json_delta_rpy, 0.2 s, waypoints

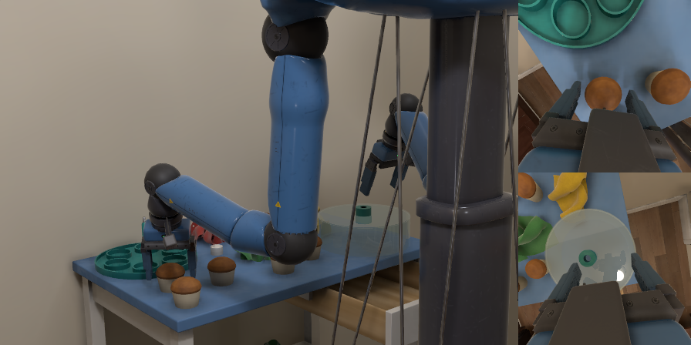R 417 -301 966, 39 0 -92, -1 -100 0, 94. L 440 293 859, 22 -15 -96, -57 -83 0, 84. Base. Camera -984 1012 1401, 81 -55 -20, -56 -83 -3

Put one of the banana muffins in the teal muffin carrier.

{"right": {"position": {"x": -0.1, "y": -0.1, "z": -0.1}}, "left": {"position": {"x": -0.2, "y": -0.2, "z": -2.9}, "rotation": {"roll": -0.1, "pitch": 0.0, "yaw": -0.1}}}
